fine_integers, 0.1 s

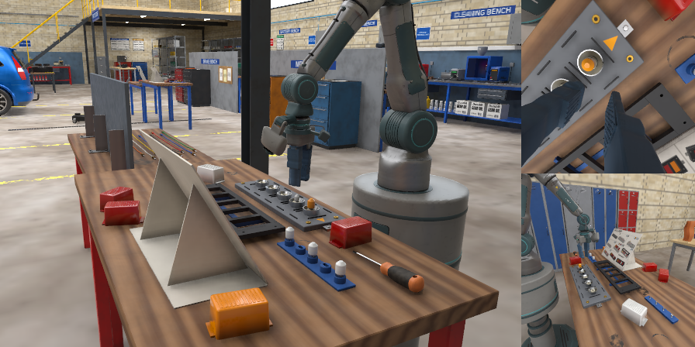R 398 -51 978, 0 -2 -100, 90 44 -1, 31. Base. Camera 1073 883 1301, -50 -83 -25, -86 51 1
39848,-5140,97794,16647,26546,-212,3091,0,0,0

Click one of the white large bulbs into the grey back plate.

44187,-150,97742,16656,26568,-38,3091,9,-5,0
